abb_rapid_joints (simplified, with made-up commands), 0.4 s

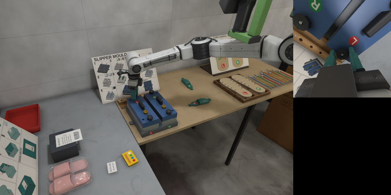R joints -23 76 -96 55 82 -78 -156, 802 472 83, 0 0 -100, -83 56 0, 38. Torso joints 487. Base. Camera -56 762 717, 75 -32 -58, -39 -92 1
MoveAbsJ [-23.2,76.1,-95.9,55.2,81.7,-77.5,-156.3], v10, fine, tool0;
g_MoveTo 37.7;
Set_torso [486.8];
Set_base [0.0,0.0,0.0];

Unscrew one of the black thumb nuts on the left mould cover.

MoveAbsJ [-23.0,75.5,-94.6,55.4,80.6,-78.1,-105.7], v20, fine, tool0;
